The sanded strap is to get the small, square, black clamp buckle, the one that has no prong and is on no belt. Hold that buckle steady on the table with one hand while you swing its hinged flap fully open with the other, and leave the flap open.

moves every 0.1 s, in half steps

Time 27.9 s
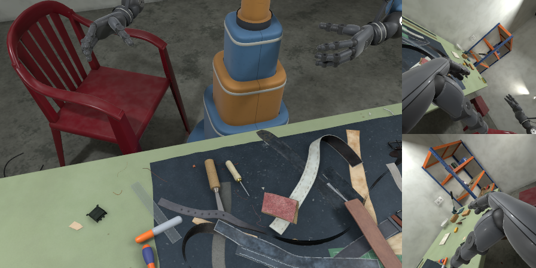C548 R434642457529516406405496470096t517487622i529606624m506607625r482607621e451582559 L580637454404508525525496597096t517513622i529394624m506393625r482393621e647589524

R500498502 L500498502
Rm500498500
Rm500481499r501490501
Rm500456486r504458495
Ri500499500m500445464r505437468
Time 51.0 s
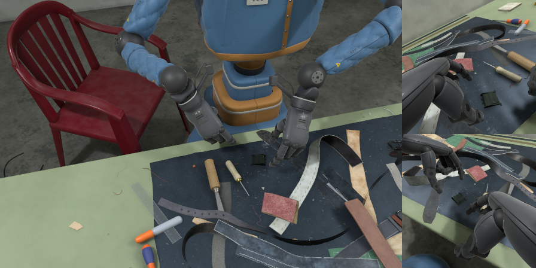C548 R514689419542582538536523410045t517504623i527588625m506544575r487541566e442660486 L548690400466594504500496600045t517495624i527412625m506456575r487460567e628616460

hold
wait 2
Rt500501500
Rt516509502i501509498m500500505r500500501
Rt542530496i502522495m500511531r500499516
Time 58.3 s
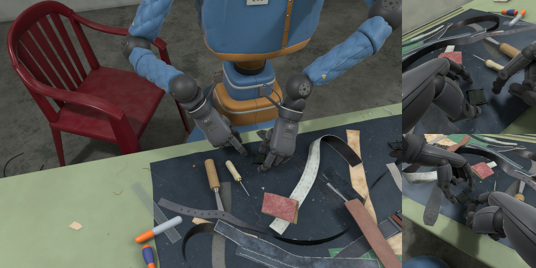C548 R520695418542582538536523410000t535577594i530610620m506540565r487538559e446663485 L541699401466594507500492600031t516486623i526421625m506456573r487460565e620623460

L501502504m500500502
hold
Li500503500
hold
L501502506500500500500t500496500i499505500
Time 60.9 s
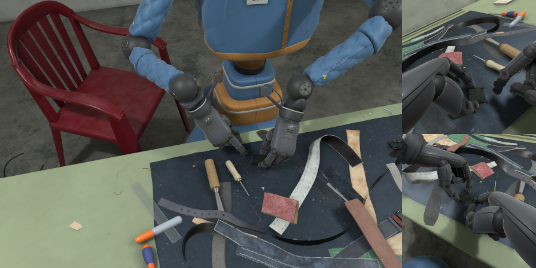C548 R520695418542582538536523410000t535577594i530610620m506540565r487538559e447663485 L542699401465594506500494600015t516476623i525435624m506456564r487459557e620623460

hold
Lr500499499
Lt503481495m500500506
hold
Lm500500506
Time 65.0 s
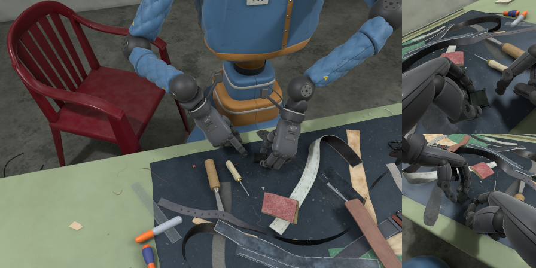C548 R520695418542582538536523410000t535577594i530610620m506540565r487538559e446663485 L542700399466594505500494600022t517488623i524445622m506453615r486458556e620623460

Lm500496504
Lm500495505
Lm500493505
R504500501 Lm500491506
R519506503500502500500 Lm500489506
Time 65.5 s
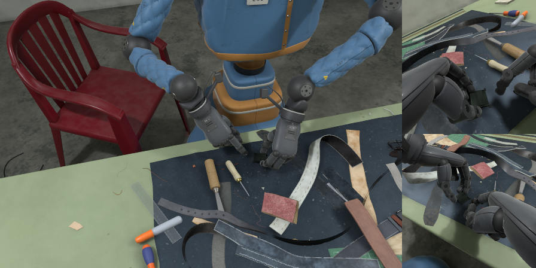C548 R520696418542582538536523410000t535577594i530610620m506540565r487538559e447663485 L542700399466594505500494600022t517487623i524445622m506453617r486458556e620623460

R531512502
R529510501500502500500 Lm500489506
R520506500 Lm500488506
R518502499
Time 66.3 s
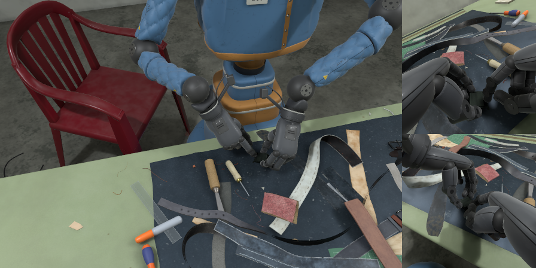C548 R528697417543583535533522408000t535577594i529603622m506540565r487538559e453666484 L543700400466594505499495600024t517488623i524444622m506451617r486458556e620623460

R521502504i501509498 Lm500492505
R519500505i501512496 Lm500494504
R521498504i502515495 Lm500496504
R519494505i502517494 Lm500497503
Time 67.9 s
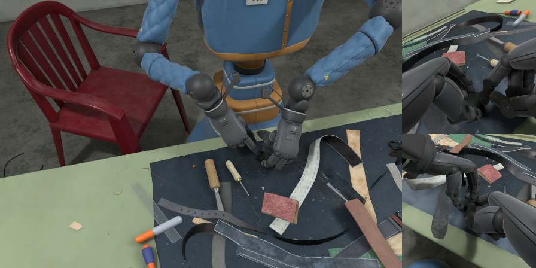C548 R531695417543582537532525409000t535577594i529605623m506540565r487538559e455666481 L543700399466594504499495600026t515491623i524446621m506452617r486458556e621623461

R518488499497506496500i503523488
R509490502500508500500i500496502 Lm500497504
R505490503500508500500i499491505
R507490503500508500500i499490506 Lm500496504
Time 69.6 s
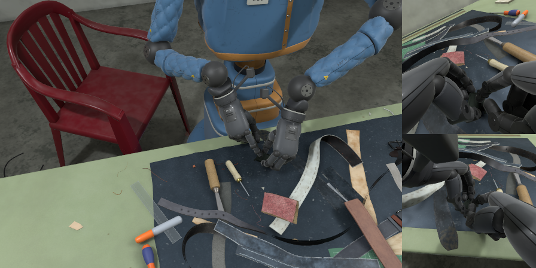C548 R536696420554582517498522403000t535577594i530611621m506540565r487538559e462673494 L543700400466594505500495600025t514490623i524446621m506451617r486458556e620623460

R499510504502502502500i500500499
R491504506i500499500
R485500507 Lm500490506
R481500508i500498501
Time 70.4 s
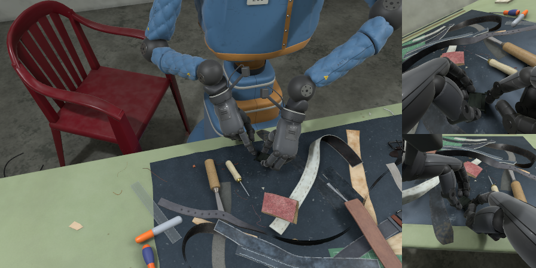C548 R533696422554582518497523403000t535577594i529610621m506540565r487538559e459672496 L543700400466594505500494600025t514490623i524446621m506451617r486458556e620623460

hold
Lm500491505
R498500500
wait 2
Lm500492505
hold
R500500502500498500500
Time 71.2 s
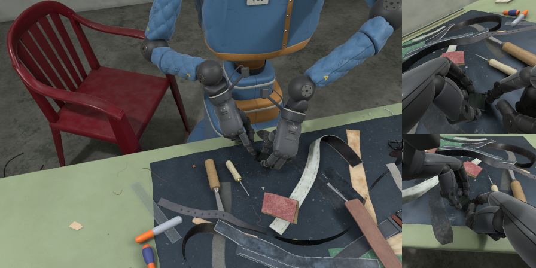C548 R533697422554582518497523403000t535577594i529609621m506540565r487538559e459672496 L543700400466594505500494600025t514490623i524446621m506451617r486458556e620623460

R498504498500492500500
R495508495500484498500 Lm500493505
R497508493500484498500
R503504493499490496500
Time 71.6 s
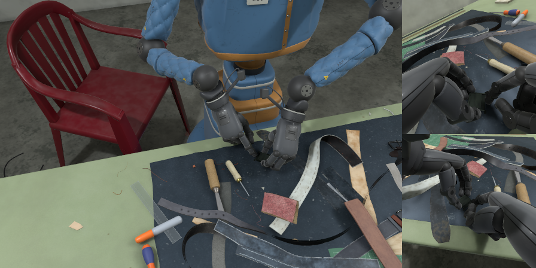C548 R532698421553582522506523403000t535577594i529608622m506540565r487538559e456671494 L543700400466594505500494600025t514490623i524446621m506451617r486458556e620623460

R509506494i500503499
R513506495501498496500 L492522514
R515508495503498493500 Lm500493505
R518510497504496491500
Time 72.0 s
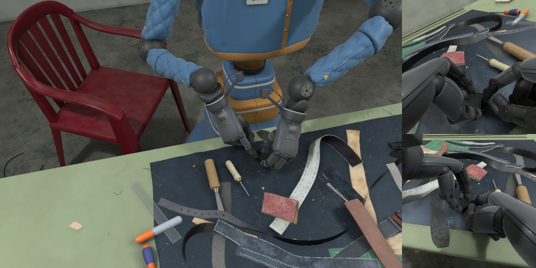C548 R532698418556580521507520402000t535577594i529604623m506540565r487538559e457671493 L543700399467594505500495600025t515490623i524446621m506452617r486458556e620623460

R520512498504496489500 Lm500493505
R520512500504494487500i501511496
R521510502
Ri501514495
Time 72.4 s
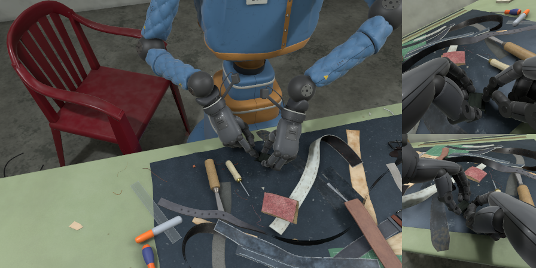C548 R532698417561577519508519402000t535577594i529601623m506540565r487538559e456671495 L544700399467594505499495600025t516490623i524446621m506452617r486458556e621623460

hold
Ri502516494 Lm500492505
R523508506506496499500i502517494
R528508509506504501500i502516494
R533508512507514505500i502518494
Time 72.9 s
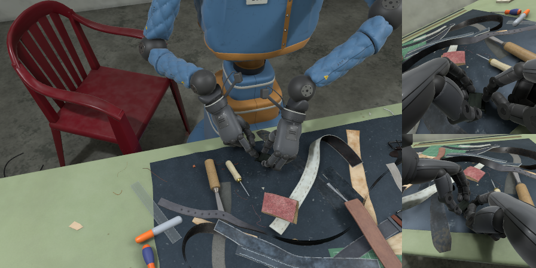C548 R534698418561578516501519402000t535577594i529602622m506540565r487538559e458672496 L544700399467594505499495600025t516490623i524446621m506452617r486458556e621623460

R537506511507518507500i502519493
R537506511507518507500i502520492
R534506506507516505500i502519492 Lm500493505
R529504503507512503500i502518492
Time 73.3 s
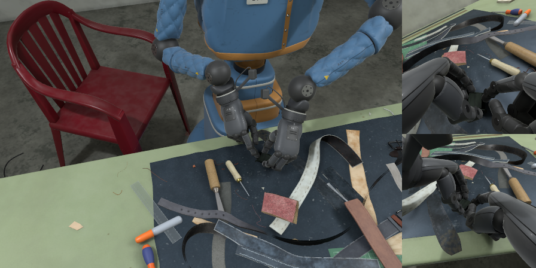C548 R537698420559581506481521404000t535577594i529609621m506540565r487538559e467676501 L544700399467594504499495600026t517491623i524446621m506452617r486458556e621623461

R524506500
R518506497i502516492
R513506495504492497500 Lm500493505
hold
R511504496504490497500 Lm500494505
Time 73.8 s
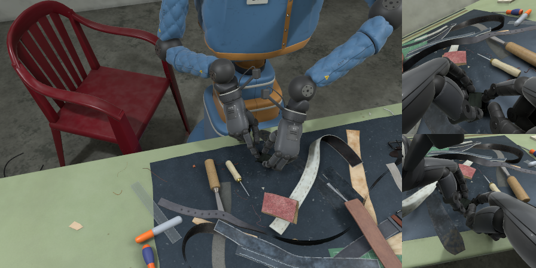C548 R538698420558581505478521405000t535577594i530611620m506540565r487538559e470676502 L544700399467594504498495600026t518491623i524446621m506452616r486458556e621623461

R503504495504480501500 Lt501490500
R495502495505470505500
R491502494505466507500i501513493
R491502494505466507500i501511494
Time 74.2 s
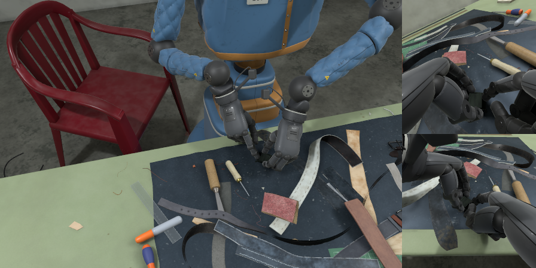C548 R535698420552584515494521403000t535577594i530614619m506540565r487538559e465674497 L544700399466594505499495600026t518492623i524446621m506452616r486458556e621623461

R491502494505468505500i501510495 Lm500493505
R495502495505472503500i501510495
R499502496504482501500 Lm500492505
Ri501508496
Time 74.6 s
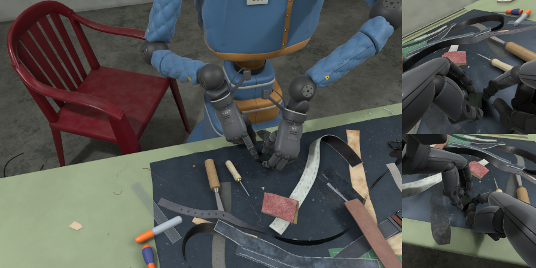C548 R533698420547585523507522403000t535577594i530614619m506540565r487538559e459672491 L544700399467594505499495600026t518491623i524446621m506452616r486458556e621623461

hold
Ri501507497
hold
R502502502504498497500i501505497
R501502504503500495500i501505497
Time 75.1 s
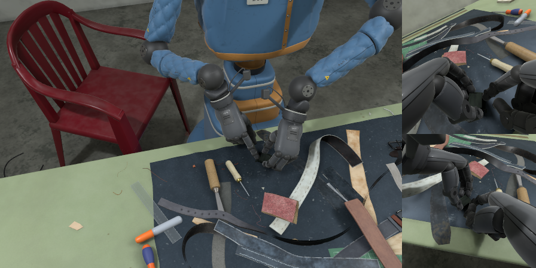C548 R533698420548585523506522403000t535577594i530614620m506540565r487538559e459671492 L544700399466594505499495600026t518491623i524446621m506452616r486458556e621623461

R502502502503500495500 Lm500492505
R508504499503502495500
R513504495i500503498
R519502494i500503498 L481520518
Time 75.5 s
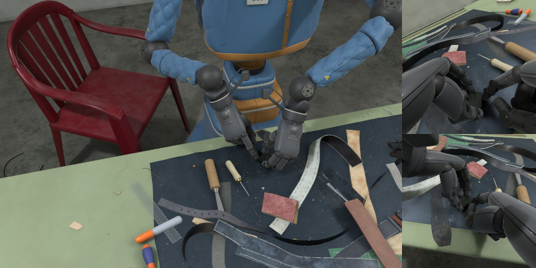C548 R533698419551584521504522403000t535577594i530612620m506540565r487538559e460672492 L544700399467594505499495600026t517491623i524446621m506452616r486458556e621623461

R524498496502496498500 L479522518
R526494499503494493500 L477522521
R529488501503494493500i501506498 L475520521
R529482501 Lm500493505
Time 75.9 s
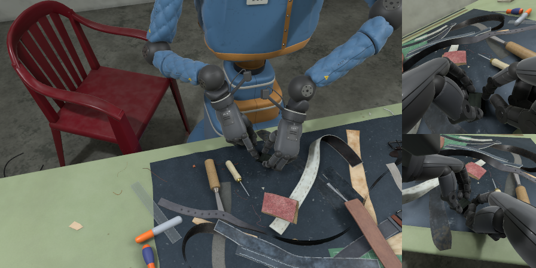C548 R534697418551583521501523403000t535577594i529608621m506540565r487538559e462672492 L544700399467594505498494600026t517491623i524446621m506452616r486458556e621623461

R529478501499490492500 Lm500494505
R529476501498488490500i501509497
R528474499
R512486498i501506497
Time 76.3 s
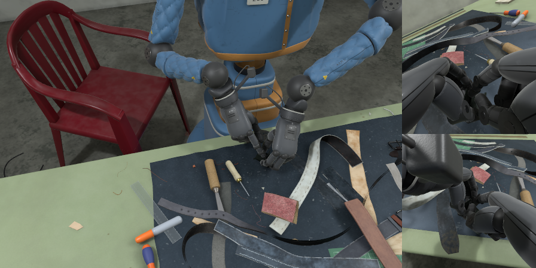C548 R538693418553582522505523403000t535577594i530615619m506540565r487538559e463672490 L543700400466594505499495600026t515492623i524446621m506452617r486458556e620623461

Ri500501500
R498496502i499495502 L489522516
Ri500496502
Ri500496501
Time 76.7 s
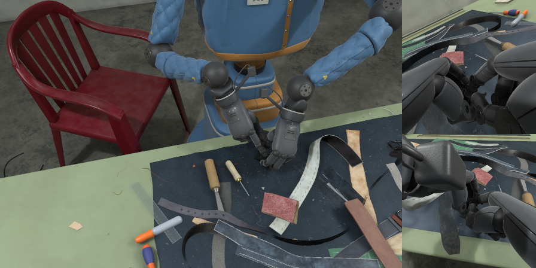C548 R538693418553581523507523403000t535577594i530613620m506540565r487538559e463672489 L543700400466594505500495600026t515492623i524446621m506452617r486458556e620623460

R498498502i500497501
R489498506
R478494512
R462490523
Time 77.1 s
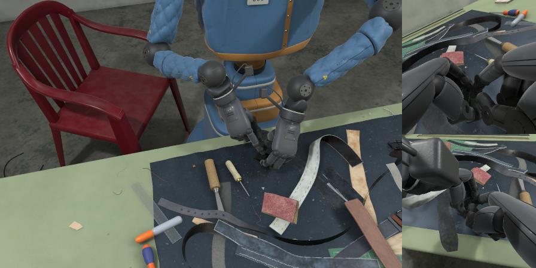C548 R537692419553582523507523403000t535577594i530610621m506540565r487538559e461672490 L543700400466594505500495600026t515492623i524446621m506452617r486458556e620623460

R451488534500500502500
R451486534
R459486530
R470490522 L488522514
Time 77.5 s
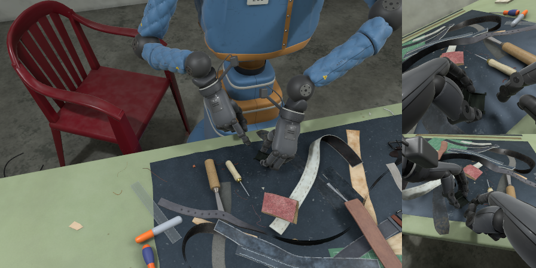C548 R526690426552582523506523403000t535577594i530610621m506540565r487538559e451669497 L543700400466594505500495600026t515492623i524446621m506452617r486458556e620623461

R481492516
hold
hold
hold
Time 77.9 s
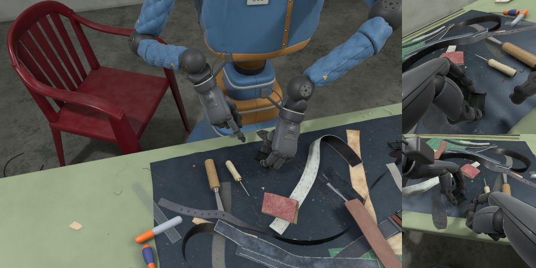C548 R523689428552582523506523403000t535577594i530610621m506540565r487538559e449668499 L543700400466594505500494600026t515492623i524446621m506452617r486458556e620623460

Rt500498502
Rt499485515i500499501m500500501
Rt493453530i500497502m500501505r500501502
Rt486427527i499496503m500501506r500501504
Rt486433514m500502508r500501505
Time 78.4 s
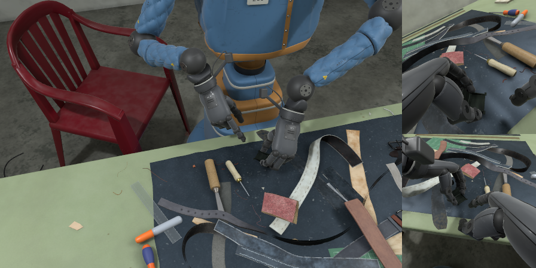C548 R523689428552582523506523403021t529537623i529608622m506541569r487538561e449668499 L543700400466594505500494600026t515492623i524446621m506452617r486458556e620623460

Rt488451499m500503506r500501505
Rt493475495r500502504
hold
hold
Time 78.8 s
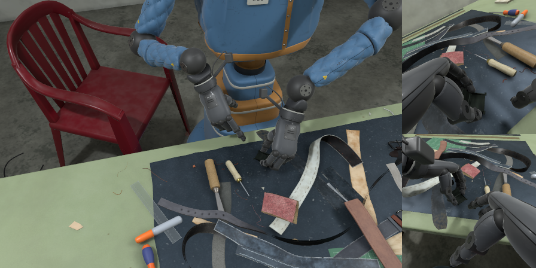C548 R523689428552582523506523403070t517489622i529606623m506544575r487540567e449668499 L543700400466594505500494600026t515492623i524446621m506452617r486458556e620623460

hold
hold
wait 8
R501496496498504500500t500509502i499493502 L494510509t503492500i499513493m500498503
R504494489498510500500t500515502i499487502 L499498504500500500500t501497500i500505498m500499501
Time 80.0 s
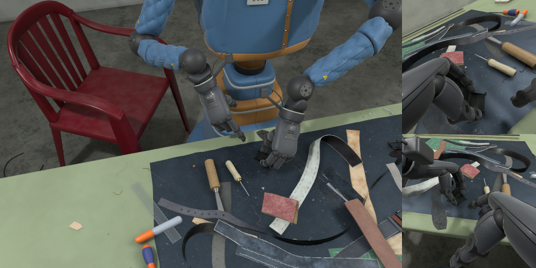C548 R523689428552582523506523403071t517487622i529606624m506544575r487540567e450668499 L543700400467594505500494600026t515492623i524446621m506452617r486458556e620623460

R509492482496518501500t500516501i499485501 L501496504t499500500i500499500m500499500
R512490479494524499500t500506501i499489500 L501496504t500501500m500499500
R516490475494528499500t500504500i500498500 L502494502t500501500i500498500
R517492470492532500500t500504500i500501500 L502492502t500502500i500498500
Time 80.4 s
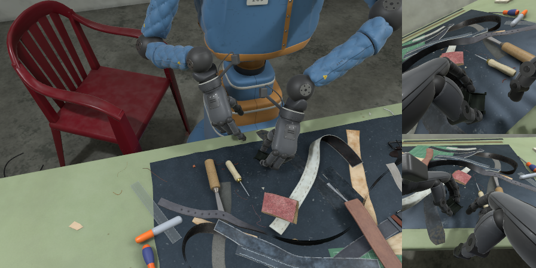C548 R526687422556582510488520403048t517502624i527589625m506544575r487540567e457672499 L543699400467594505500494600030t515494623i524444621m506452617r486458556e621623460

R517496470492534500500t500509500i500496500m500500499r500500499 L506488499t501502500i501489502m500506488r500501503
R518500474492534500500t500501500i500501500m500499500 L510484498t501504500i502478503m500509474r500501505
R516504477492534501500t500508500i499492500m500500499r500500498 L516476501t501507500i502474503m500506469r500501505
R515506481492534501500t500497500i500500499m500500501r500500501e550512509 L525466505t501504500i502480502m500501476r500501506e528472497
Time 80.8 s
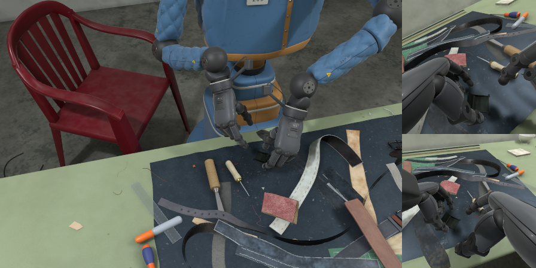C548 R529688414556582490463514408041t517508624i527588625m506543575r487540566e469676502 L545696399467594505500494600040t516498623i526424624m506460592r487459561e623621460

R513506483492532500500r500500501e535508504 L537458511t501500500m500497485r500501505
R510508486492528500500i500503500e522504496 L548454517t501496500i501495500m500499494r500501504
R510510488494522499500e515502491 L558450528t500495501m500499496
R508512488496516499500e510500490 L564448537m500499497r500500501
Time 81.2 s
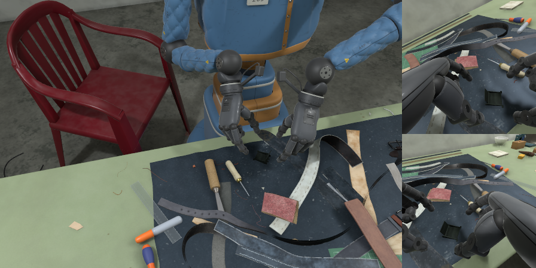C548 R531690410552581474444510417044t517505624i527588625m506544575r487540567e475677502 L555686403467594505500495600045t517497623i527413625m506458578r487460566e636613461

R506512491498508500500e502498487 L565452541t500498500
R505512493e495496483 L561458542
R501508496e493498487 L552468537
R500502500500500500500 L540476531
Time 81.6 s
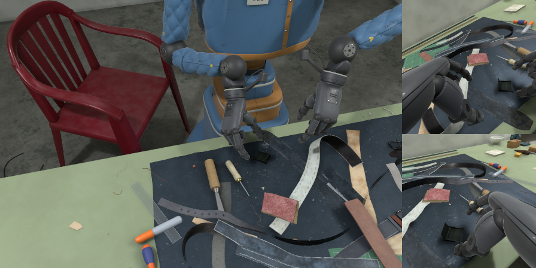C548 R532693408551581472441509419044t517505624i527588625m506544575r487540567e474677499 L568677411466594505500495600044t517495623i527412625m506457575r487460566e651606468

L526482522
L517486515
hold
L503496504
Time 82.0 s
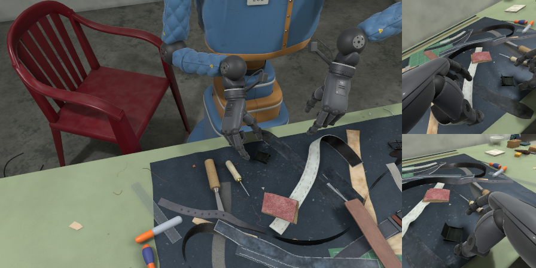C548 R532693408551581472441509419044t517505624i527588625m506544575r487540567e474677500 L572675415466594505500495600044t517495623i527412625m506457575r487460566e656604470

hold
hold
R507502497t500501500i500498500
R519508490500498500500t500507500i499493500
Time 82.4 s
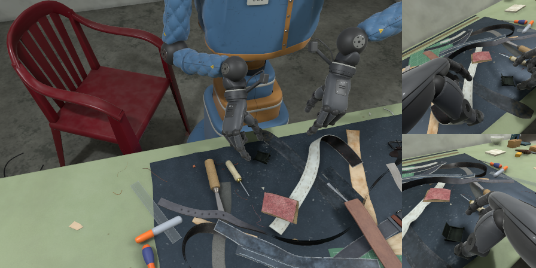C548 R534693407551581472442509419043t517506624i527587625m506544575r487540567e475677499 L573675415466594505500494600044t517495623i527412625m506457575r487460566e656604471

R526516487500494500500t500502500i500498500m500500499e501496475
R528522487500492500500t500512499i499489499m500500497r500500498e496494470
R524520487500494498500t500501500i500497500m500500499r500499500e494496471
R519518490500494498500t500502500i500496500m500500501r500500501e496496478
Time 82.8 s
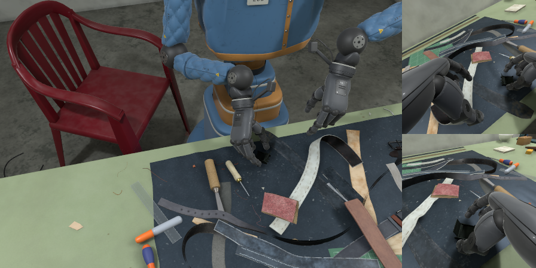C548 R540698404553581474446509417032t517513624i526579625m506544574r487540566e475676494 L573675415466594505500494600044t517495623i527412625m506457575r487460566e656604470

R511512494t500501500i500496500r500500501e500498488
R506508499500496500500t501512499i499486498m500500498r500501498
Rt500501500i500501500m500500501r500500499
Ri500502500m500500501
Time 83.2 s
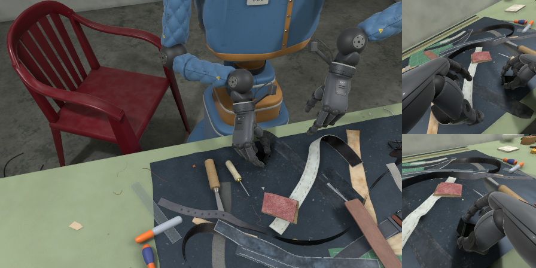C548 R541700403554581475448509415023t518519623i526573624m506544574r487541565e474676492 L572675415466594505500494600044t517495623i527412625m506457575r487460566e656604470

Ri500507501m500500501r500500501
Ri501507501r500500501
Rt500503500i500500501
R500500500t500506500i500496501
Rt500506500i500496500
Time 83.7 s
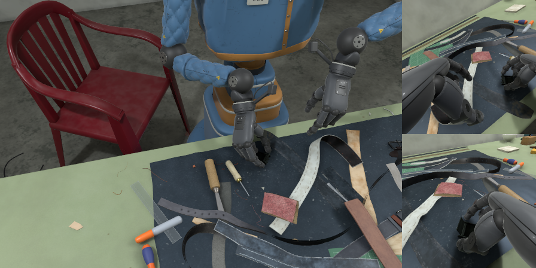C548 R541699403554581475448509415026t517517624i526573625m506544575r487540567e474676492 L573675415466594505500494600044t517495623i527412625m506457575r487460566e656604470

R500500502t500505500i500494500
Rt500505500i500493500
Rt500505500
Rt500505500i499493500
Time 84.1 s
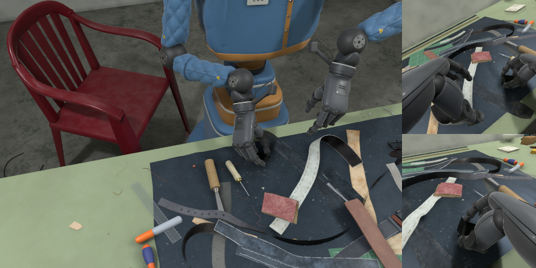C548 R541699403554581475448509415018t517522624i525568626m506544575r487540567e474676492 L573675415466594505500494600044t517495623i527412625m506457575r487460566e656604470

Rt500503499i500495498
Rt500509498i499489497m500500498r500500498
Rt501515496i499484494m500500497r500500497
Rt502516496i499484495m500500497
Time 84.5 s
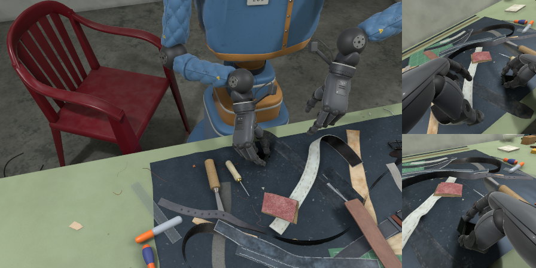C548 R541700403554581475448509415016t516523623i525567625m506544573r487540565e474676492 L573675415466594505500494600044t517495623i527412625m506457575r487460566e656604470

Rt502516496i499483495m500500497r500500497
R498498502m500500497r500500497
R498494502m500500497
R498488502m500500497r500500497
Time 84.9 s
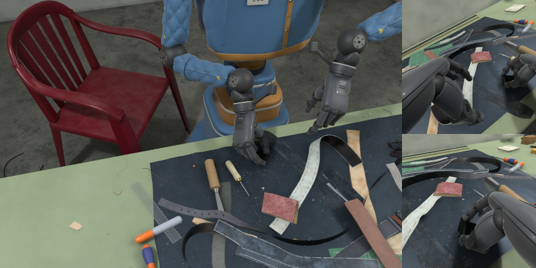C548 R541699403554581476448509415015t516524623i525566625m506544569r487540562e475676492 L573675415466594505500494600044t517495623i527412625m506457575r487460566e656604470

R500484500t503511498i499488496m500500497
R500484500t503507499i499492498m500500497r500501497
R500488502m500500497
Rm500501498
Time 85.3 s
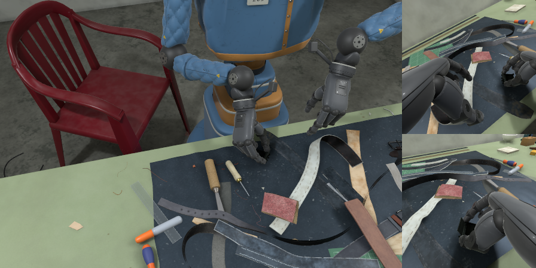C548 R541697403554581476448509415016t516523623i525566625m506544566r487541558e475676492 L573675415466594505500494600044t517495623i527412625m506457575r487460566e656604470

Rr500501499
hold
R498498502
R489498506
R476498511
